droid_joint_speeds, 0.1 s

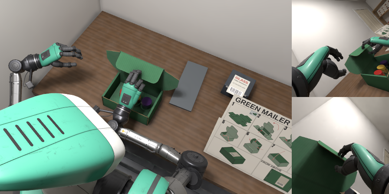R joints 58 19 -94 103 -61 -90 97, 511 55 186, 96 2 -27, 27 1 96, 37, tips 15 23 124, 24 75 125, 7 76 125, -10 39 65, -22 39 60. L joints 1 18 37 118 102 -71 -57, 446 298 230, 60 -57 -56, -40 39 -83, 37, tips 15 -21 124, 24 -73 125, 6 -72 125, -10 -40 66, -22 -39 60. Torso joints 271. Base. Camera -80 -235 1124, 48 20 -85, 45 -89 5

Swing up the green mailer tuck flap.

[0.04, 0.03, 0.03, 0.35, 0.04, -0.13, -0.29, 0.69, 0.000, 0.000, 0.000, 0.006, -0.017, 0.005, -0.009, -0.017, 0.002, 0.000, 0.000, 0.000, 0.000, 0.000, 0.000, 0.00, 0.00, 0.00, 0.00, 0.00, 0.00, 0.00, 0.62, 0.000, 0.000, 0.000, 0.000, 0.000, 0.000, 0.000, 0.000, 0.000, 0.000, 0.000, 0.000, 0.000, 0.000, 0.000, 0.000, 0.000, 0.000, 0.00]
